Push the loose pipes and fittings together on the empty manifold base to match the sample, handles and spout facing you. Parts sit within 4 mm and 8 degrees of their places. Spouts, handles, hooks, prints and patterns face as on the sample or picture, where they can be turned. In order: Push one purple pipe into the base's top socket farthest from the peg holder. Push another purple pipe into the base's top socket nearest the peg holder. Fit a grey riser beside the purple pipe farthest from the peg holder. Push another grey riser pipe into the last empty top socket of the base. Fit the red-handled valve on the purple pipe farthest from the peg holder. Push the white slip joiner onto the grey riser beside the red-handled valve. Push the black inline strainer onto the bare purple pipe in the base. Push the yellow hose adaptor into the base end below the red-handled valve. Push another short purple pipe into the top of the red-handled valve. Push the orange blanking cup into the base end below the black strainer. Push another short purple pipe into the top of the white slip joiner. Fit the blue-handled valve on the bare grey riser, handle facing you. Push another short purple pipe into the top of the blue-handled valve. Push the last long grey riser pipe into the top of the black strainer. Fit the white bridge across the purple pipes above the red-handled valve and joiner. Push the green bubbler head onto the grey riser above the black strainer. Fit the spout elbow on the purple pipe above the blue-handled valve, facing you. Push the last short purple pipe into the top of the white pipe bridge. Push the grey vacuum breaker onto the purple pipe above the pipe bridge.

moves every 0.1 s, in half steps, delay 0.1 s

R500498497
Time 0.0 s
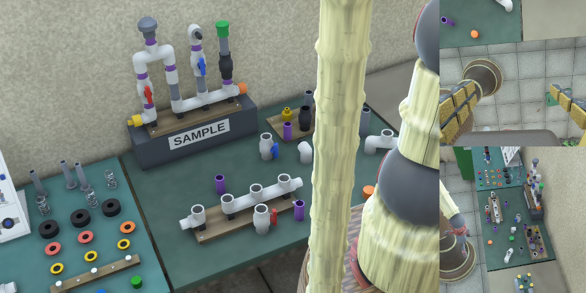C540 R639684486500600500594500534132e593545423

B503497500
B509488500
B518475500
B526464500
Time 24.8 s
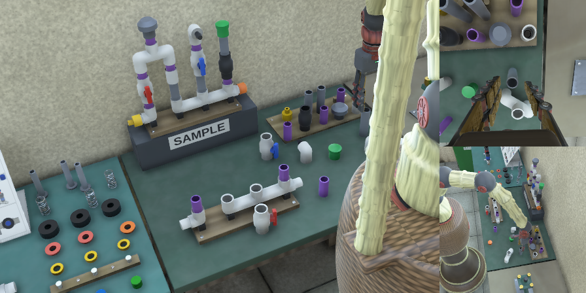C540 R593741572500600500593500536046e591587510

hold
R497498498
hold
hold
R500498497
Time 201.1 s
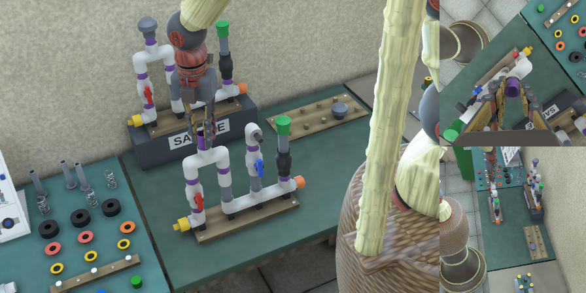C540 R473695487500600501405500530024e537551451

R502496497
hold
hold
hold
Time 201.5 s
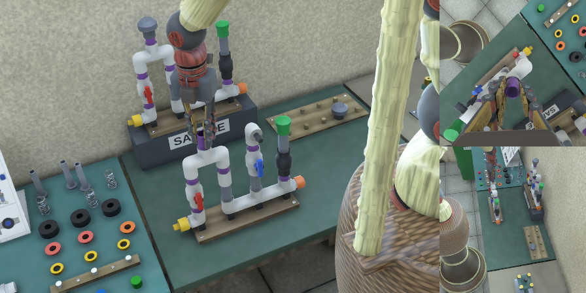C540 R473695487500600501405500530025e538551451

hold
hold
hold
R503496500
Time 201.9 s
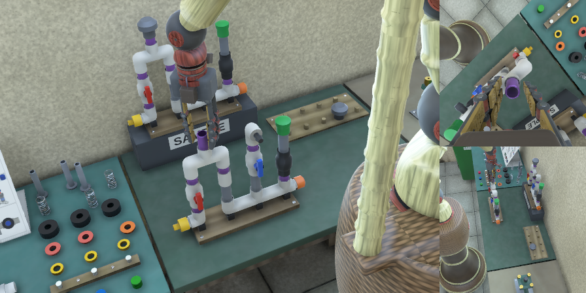C540 R473695486500600501405500530041e538551451

R503482500
R503464500500500500532
R504446501
R511438505
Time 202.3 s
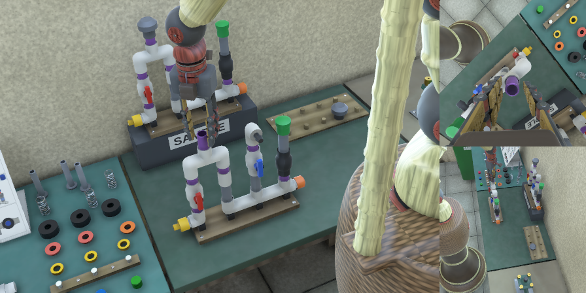C540 R473690487500600501405500530041e541548449

R531448529
R552464554
R570494571
R574516575
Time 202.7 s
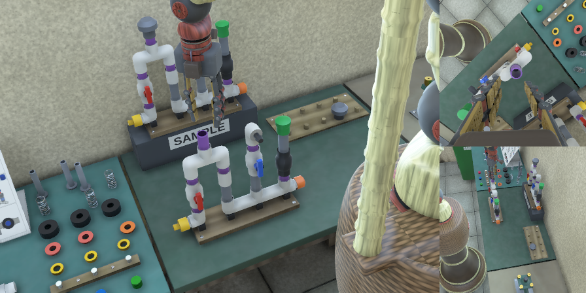C540 R479681492500600501405500530049e547545449

R574536575
R573540574
R573544574
R574544572
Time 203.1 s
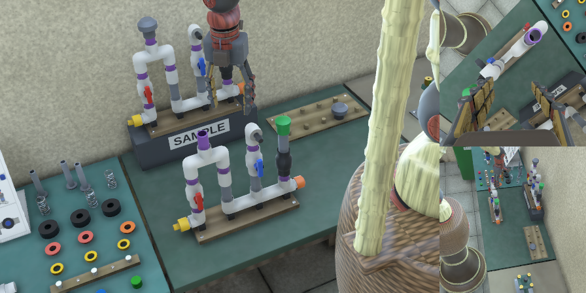C540 R495688509500600500405500530073e551547459

R571546573
R571546573501502498500
R571546573
R571546573
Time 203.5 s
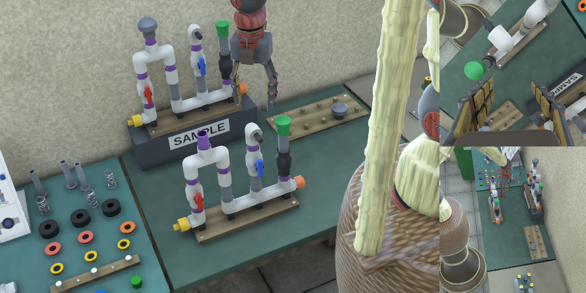C540 R509697524500600500405500531073e554552470

R571546573
R571546573
R571546573
R571544573
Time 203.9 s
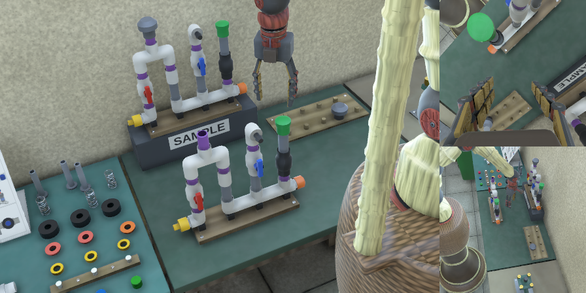C540 R524706539500600500405500531073e558558482

R571546573
R571546573
R571546573
R570546574
